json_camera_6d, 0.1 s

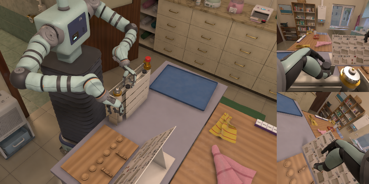R -109 101 1084, -4 72 69, 98 16 -11, 23, tips 13 15 105, 12 64 105, 6 37 62. L -58 -39 1294, -24 97 -5, -96 -22 18, 19, tips 13 -17 105, 13 -62 105, 5 -36 63. Base. Camera 1968, 4 -72 -69
{"right": {"position": [-0.109, 0.101, 1.084], "rotation": [0.192, -0.674, 0.713, 0.981, 0.161, -0.111], "gripper": 0.023, "thumb": [0.013, 0.015, 0.105], "index": [0.012, 0.064, 0.105], "middle": [0.006, 0.037, 0.062]}, "left": {"position": [-0.058, -0.039, 1.294], "rotation": [-0.162, -0.094, -0.982, -0.958, -0.223, 0.179], "gripper": 0.019, "thumb": [0.013, -0.017, 0.105], "index": [0.013, -0.062, 0.105], "middle": [0.005, -0.036, 0.063]}, "base": [0.000, 0.000, 0.000]}

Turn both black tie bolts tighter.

{"right": {"position": [-0.109, 0.101, 1.084], "rotation": [0.192, -0.674, 0.713, 0.981, 0.161, -0.111], "gripper": 0.024, "thumb": [0.012, 0.014, 0.105], "index": [0.012, 0.065, 0.105], "middle": [0.006, 0.037, 0.062]}, "left": {"position": [-0.058, -0.039, 1.293], "rotation": [-0.135, -0.088, -0.987, -0.969, -0.197, 0.150], "gripper": 0.019, "thumb": [0.012, -0.017, 0.105], "index": [0.013, -0.063, 0.105], "middle": [0.005, -0.036, 0.063]}, "base": [0.000, 0.000, 0.000]}
